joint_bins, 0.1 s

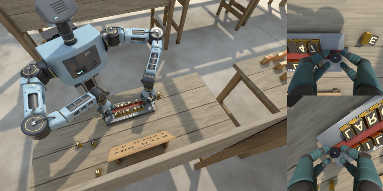R joints 83 29 -105 126 -106 79 -114, 301 -48 925, 0 0 -100, 84 55 0, 24, tips 19 -20 131, 19 20 131, -19 20 131, -19 -20 131. L joints 84 58 -102 114 -101 76 123, 422 225 925, 1 0 -100, 42 91 0, 24, tips 19 20 131, 19 -20 131, -19 -20 131, -19 20 131. Torso joints 761. Base. Camera 797 -151 1791, -41 36 -84, 68 74 -1

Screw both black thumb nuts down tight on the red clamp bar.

131 128 125 128 130 126 90 53 128 128 128 128 128 128 128 128 128 128 128 128 125 128 131 128 127 130 169 55 128 128 128 128 128 128 128 128 128 128 128 128 128 128 128 128
